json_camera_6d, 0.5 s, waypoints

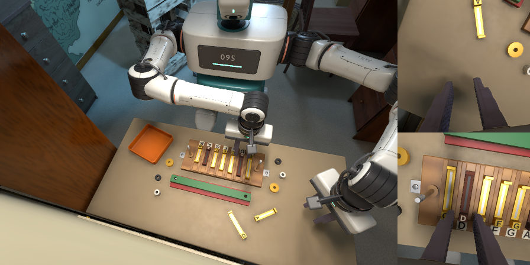R 155 72 714, 7 52 85, -97 -18 19, 32. L 325 224 570, 8 52 85, -34 -79 51, 33. Base. Camera 715, -7 -52 -85
{"right": {"position": [0.155, 0.072, 0.714], "rotation": [-0.252, 0.834, -0.490, -0.965, -0.180, 0.190], "gripper": 0.032}, "left": {"position": [0.325, 0.224, 0.570], "rotation": [-0.937, 0.330, -0.119, -0.342, -0.788, 0.512], "gripper": 0.033}, "base": [0.000, 0.000, 0.000]}

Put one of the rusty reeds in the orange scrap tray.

{"right": {"position": [0.155, 0.076, 0.721], "rotation": [-0.259, 0.833, -0.489, -0.963, -0.186, 0.194], "gripper": 0.020}, "left": {"position": [0.325, 0.224, 0.570], "rotation": [-0.937, 0.330, -0.119, -0.342, -0.788, 0.512], "gripper": 0.033}, "base": [0.000, 0.000, 0.000]}
